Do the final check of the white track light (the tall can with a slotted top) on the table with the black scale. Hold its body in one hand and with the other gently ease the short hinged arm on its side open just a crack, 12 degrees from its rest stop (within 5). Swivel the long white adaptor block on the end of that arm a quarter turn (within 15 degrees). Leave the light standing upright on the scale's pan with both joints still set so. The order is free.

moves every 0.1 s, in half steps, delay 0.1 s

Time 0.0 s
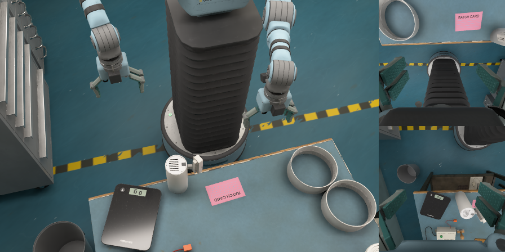C559 R444737424500600500597500523120e425653475 L556746402500600500403500477120e563696461

hold
R500500500499502498500
R498498496497510495500
R494498489494522489500
R491496482491538480500
R487498475489554470500
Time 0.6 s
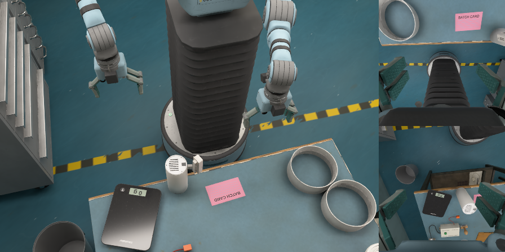C559 R443736422505600497599495512120e423655476 L556746402500600500403500477120e563695461

R486500469490568460500
R487502466494578451500
R489506463500584444500
R494512458506586435500 Le501508502
R504520457514584429500
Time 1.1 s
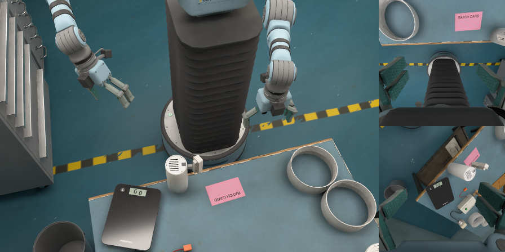C559 R440737414539590478575456451120e405675484 L556746402500600500403500477120e563695461

R516524453524582422500e473648510
R530528455530574421500e495646498 Le500502500
R544528454537564419500
R555526455539554420500
R561520456538542427500
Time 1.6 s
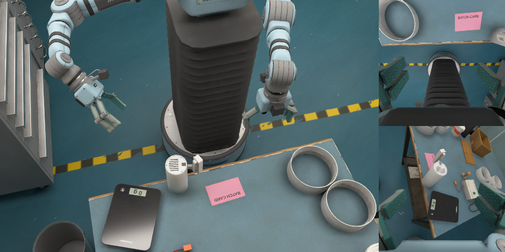C559 R446743402571558460490453412120e400712485 L556746402500600500403500477120e563696461

R565516461538530435500
R561510470532522445500
R551506477527514456500
R535504486519508472500
R521500493509504486500 Le501508502
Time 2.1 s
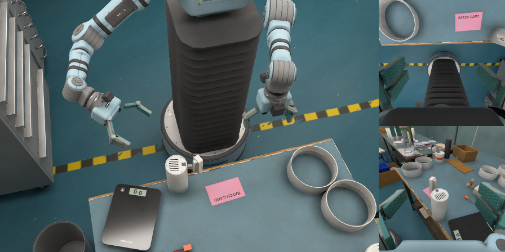C559 R461747394585531457456496410120e412735479 L556746401500600500403500477120e563695461

hold
R500498500499502498500
L501500502
R500500500500500500500
R500502500
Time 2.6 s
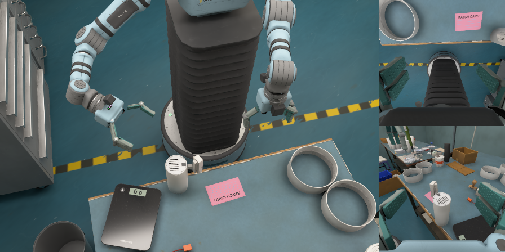C559 R463747393585528456454500411120e414738478 L556746402500600500403500477120e563695461

R500512500e500510500 L500510500e500514500
R501526502e498524501 L500526500e500530500
R501540502e498540501 L501542502e500544500
R500550500e500548500 L500550500e500552500
R499552498e502548499 L500552500e500554500
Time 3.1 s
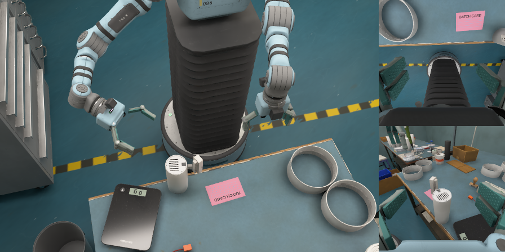C559 R463753394585529457455500411120e414742478 L556752402500600500403500477120e563701461

R500548500e502546499 L500548500e500550500
R501542502e500542500 L500542500e500544500
R501540502e498542501 L501540502e500542500
R500540500e500542500 L501540502e500542500
R500542500e500544500 L501544502e500544500
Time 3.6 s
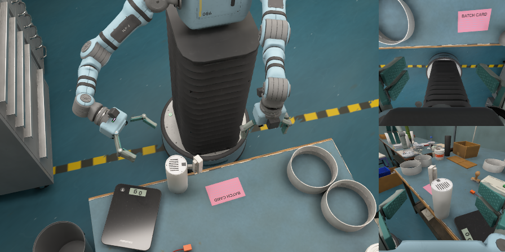C559 R463766394585529457455500411120e414754478 L556764402500600500403500477120e563713461

R500542500e500542500 L500544500e500542500
R500542500e500542500 L500544500e500542500
R501536502e498540501 L500534500e500536500
R501522502e496530500 L501520502e500522500
L501508502
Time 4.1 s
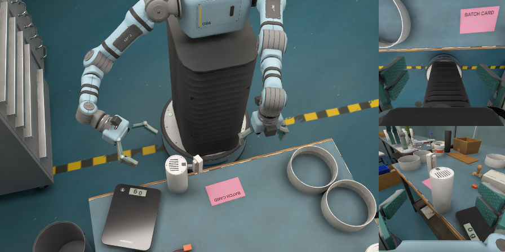C559 R463776394585529457455500411120e414765478 L556775402500600500403500477120e563724461

hold
hold
hold
hold
R504524498
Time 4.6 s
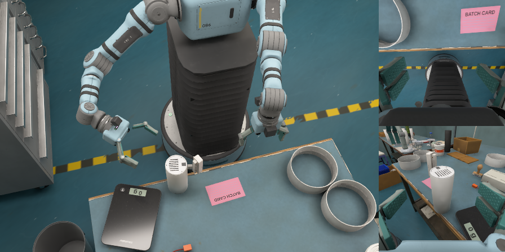C559 R463776394585529457455500411120e414767478 L556775402500600500403500477120e563726461

R509548495498500496500 L500500500
R516570492494500489500
R522580486492500484500
R536578479492502484500
R551570473493502488500
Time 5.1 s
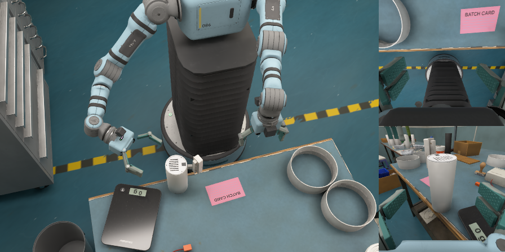C559 R466791391588519456455500411120e421776477 L556775402500600500403500477120e563726461

R568552466
R575534462500502500490
R569520463501502502500
R557514470501502502476
R542508477
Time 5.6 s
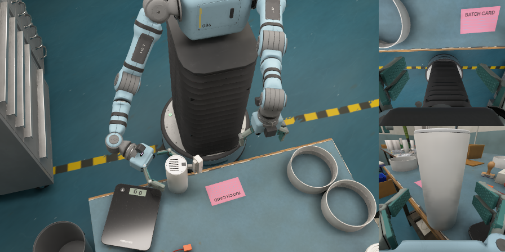C559 R484802383589513456455500411108e439783468 L556775402500600500403500477120e563725461

R527504483
R513500491
hold
hold
R500500500500500500460
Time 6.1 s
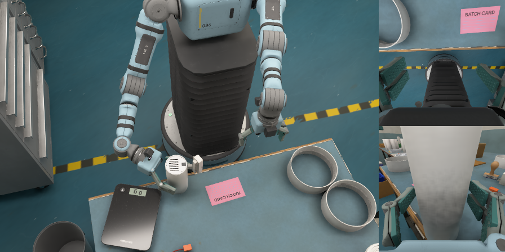C559 R489803380588514455454500411096e445783465 L556775402500600500403500477120e563725461

R500500500500500500460
R500500500500500500460
R500500500498500501460
R500500500498500501460
R500500500500500500490
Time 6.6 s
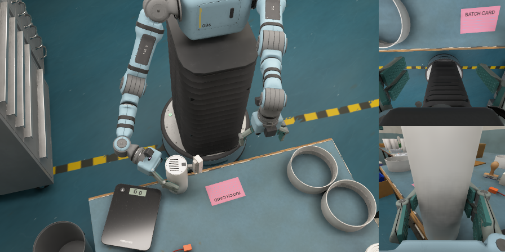C559 R489803380588514455454500411071e445783465 L556775402500600500403500477120e563725461

R500500500500500500490
R500500500500500500490
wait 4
R500488500 L492504498500492509500
R500474500 L483506493499482519493
R501448502 L474508489498472530500
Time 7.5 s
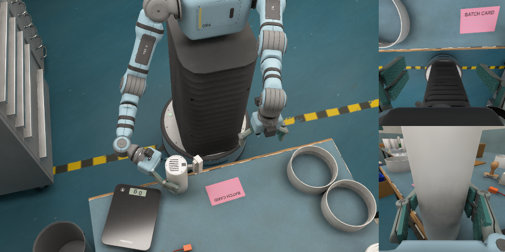C559 R489802380588514455454500411071e444783465 L556776401498600500403498475120e564725461

R505426504 L469506485497466538487
R511404508497498499500 L467502484501460545500
R517392511497494499500 L465496485503456548492
R529388516499490498500 L467490484507456551500
R541394521498486496500 L471486484508458553492
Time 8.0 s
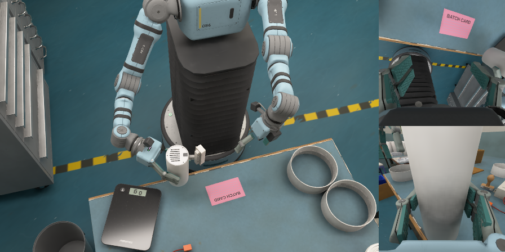C559 R491783381588516456455500411071e439782466 L547777398466594495422469446101e569732460

R560412532498482496500 L476478485512458552500
R576434541499480498500 L481472490515460553492
R582458543499482498500 L485466492517462554500
R573478538499486498500 L491462496518466556492
R553490528 L497456499523470556500
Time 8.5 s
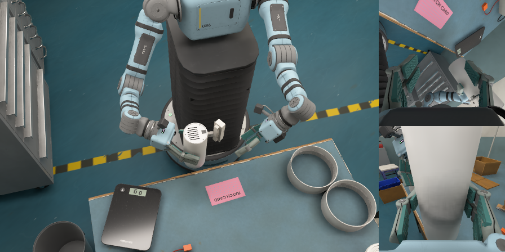C559 R506764389593515468467500406071e445780461 L541771394432572485466451420086e576743461

R536496521499496498500 L499452503526472557493
R517498511 L506448508527474556500
L512446514528478557492
L518442522531484558500
L523442526531490558500
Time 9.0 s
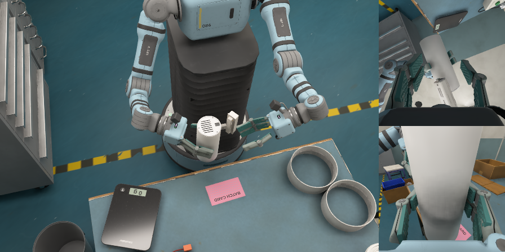C559 R515763393595514471471500404071e450783462 L542758395410537477510466407067e584754465

L525446530530496552500
L522456529525500543500
L518466525519502531500
L511476517511502521500
L506486511507502512500
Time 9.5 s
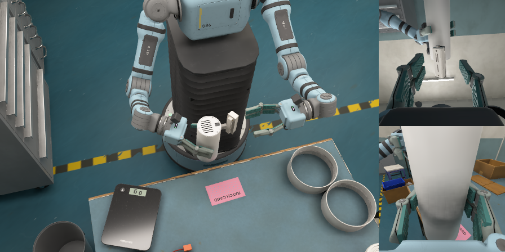C559 R515763393595514471471500404071e450783462 L548746401403505476523496403066e589763470

hold
hold
hold
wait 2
R502496504 L499498503
hold
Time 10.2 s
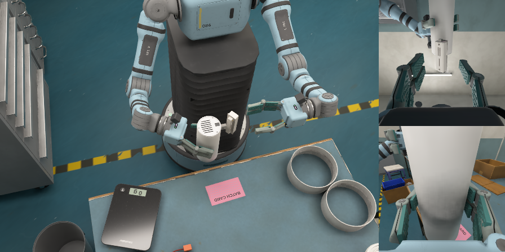C559 R515763393595514471471500404071e450783462 L548745402403500477523500403066e590764471

hold
R499498503
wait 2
L484500499499500503500
L464500496
L446500492
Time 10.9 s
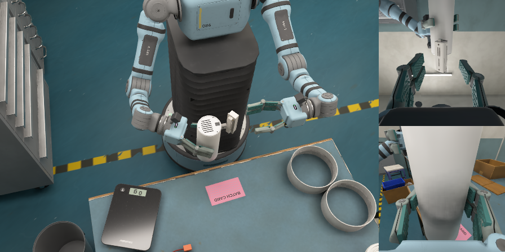C559 R515763393595514471471500404071e450783462 L547745402403500477523500403066e589764471

L441500491
L445500491
L455500492498500501488
L468498495
L478498496500498500460
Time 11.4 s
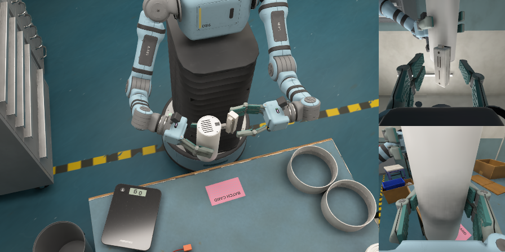C559 R515763393595514471471500404071e450783462 L534745400402499478522500402064e580764469

L490498498501498497460
L496500502500500500460
L499498503500500500467
R501496502502498499500 L501498502496500500500
L501498502479500495500
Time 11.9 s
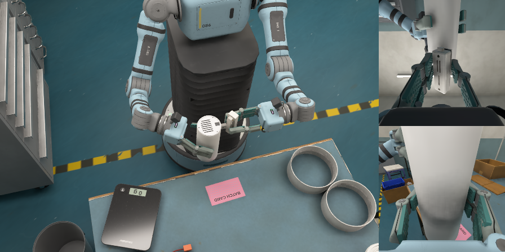C559 R515763393595514471471499404071e450783462 L531745399403499477523500403033e578764469

L501500502459500490500
L499500503436500486500
L499500503418500482500
L501500502409500478500
L501500502405500478500
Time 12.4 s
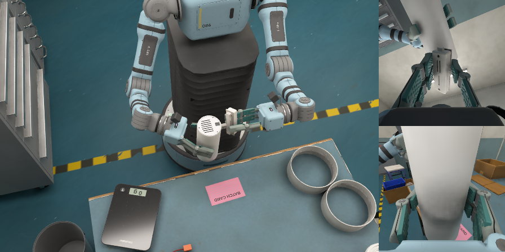C559 R515763393595514471471500404071e450783462 L531745399403499477522457412033e578765469

L501500502405500478500
L500500500405500478500
L500500500415500480500
L501500502430500483500
L499498503450500486500
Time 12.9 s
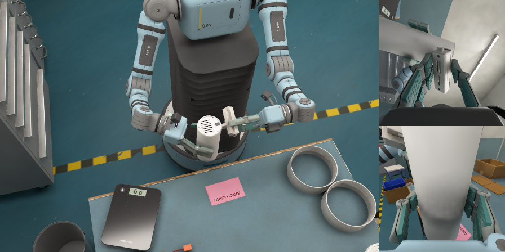C559 R515763393595514471471500404071e450783462 L531745398403499477507404474033e578764469

L499498503469500489500
L501498502486500487500
L501496502499500485500
L501496502504500482500
L501494502504500482500
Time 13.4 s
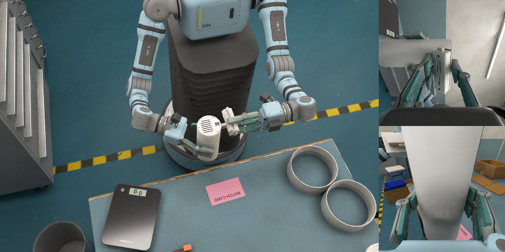C559 R515763393595514472472500404071e450783462 L531745398403504477496400500033e578763468

L499494503504500482500
L499496503504500482500
L501496502503500485500
L501498502502500490500
L501498502501500493500
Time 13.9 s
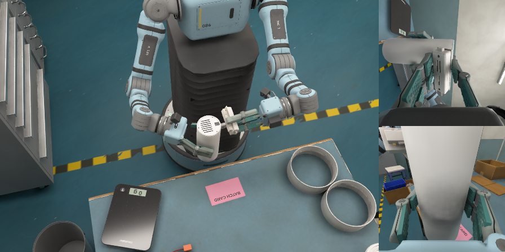C559 R515763393595514472472500404071e450783462 L530743398404518477482402496033e578758466

L501500502
hold
hold
L501500502501500497527
hold
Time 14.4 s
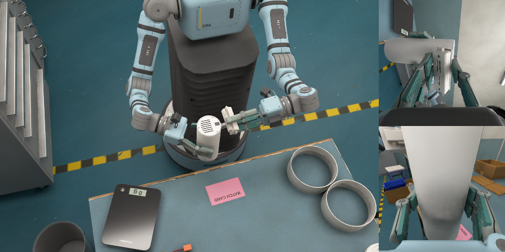C559 R515763393595514472472500404071e450783462 L530743398405520478480402496033e578757465

hold
hold
hold
hold
L509496504
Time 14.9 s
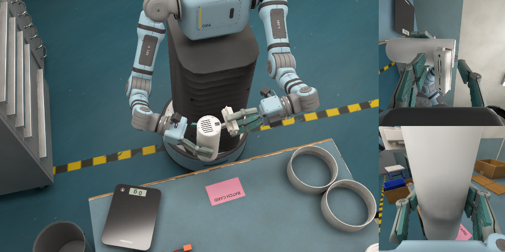C559 R515762393595514472471500404071e450783462 L531743398405521478479402495060e578757465

L527492508
L550488512500500500512
R501498502 L568484518
R494498497 L576482519498502501536
R482498487500502500500 L573484518
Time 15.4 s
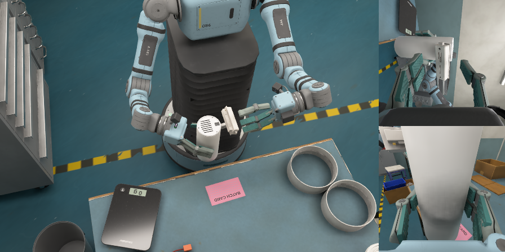C559 R515763393595514472471500404071e450783462 L542741401405522477479402495075e584757466

R463498472500504500500 L560486516500502500538
R443496458500508500500 L545488512
R428498445500514500500 L530492509
R416500436498524501500
R408502429498534501500 L504498503
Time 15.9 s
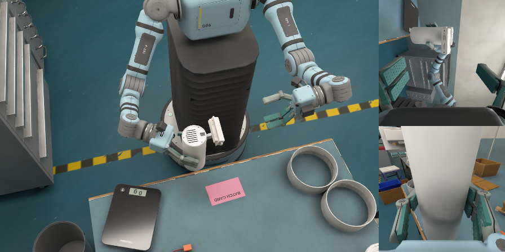C559 R502763383593514466466500406071e445778459 L554738404405522478479402496120e594754468

R404502426501540502500
R406508425501546502500
R407512427500548500500
R405520428498552501500
R406528430499554503500
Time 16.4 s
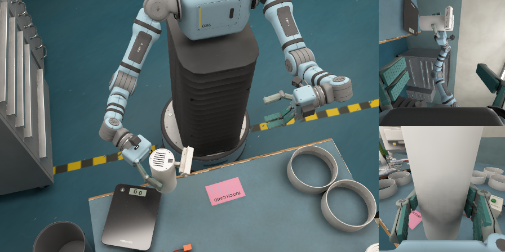C559 R477765364575514435434501425071e437773459 L554738404405522478479402496120e594754468

R413542435500556500500
R419558441500560500500
R436568457500550500500
R458570472499532503500 L501498502
R477562487501518502500
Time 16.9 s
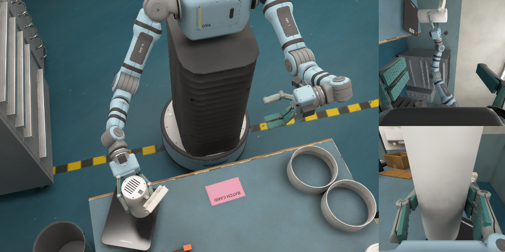C559 R458779349539514409408501460071e439776461 L554738404405522478479402496120e594754468

R490546494
R496526500
hold
hold
hold
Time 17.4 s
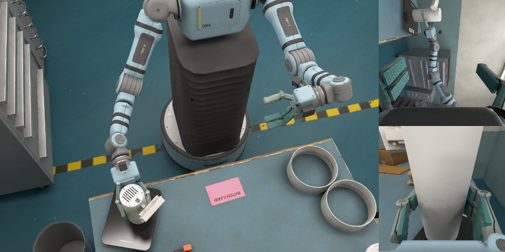C559 R455788347534515407406500465071e442778461 L554738404405522478479402496120e594754468

hold
hold
R503496501
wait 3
R486506499497500499500
R472518494
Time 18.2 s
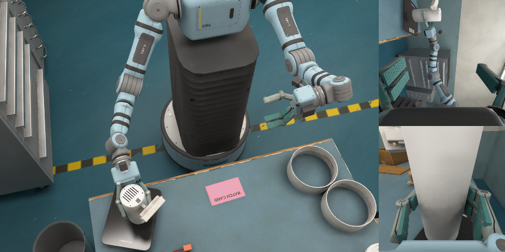C559 R456788347534515407406500465071e442778460 L554738404405522478479402496120e594754468

R468528492
R476536493
R486534496
R495528498500500500500
R498518501
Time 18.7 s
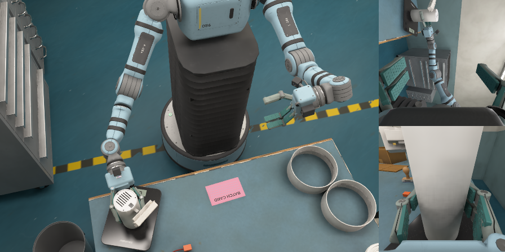C559 R450795345535513407406500465071e443774456 L554738404405522478479402496120e594754468

R500508500
R500502500
hold
hold
R501500502500502500525
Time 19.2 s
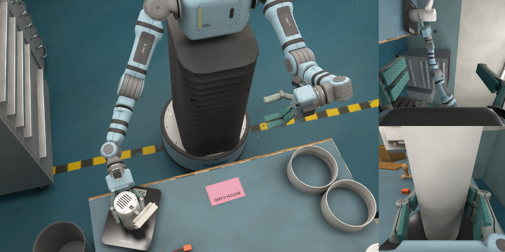C559 R450798345535514407406500465071e445772454 L554738404405522478479402496120e594754468

hold
hold
hold
hold
hold
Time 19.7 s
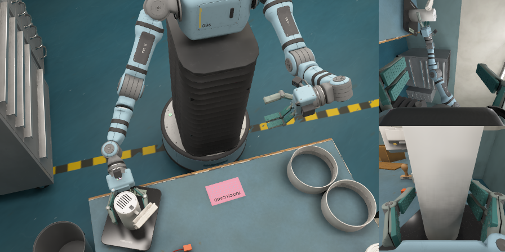C559 R450798345534514407406500466096e445773455 L554738404405522478479402496120e594754468

R497500504
R491498518
R484494538
R476490562
R471486581499498498524
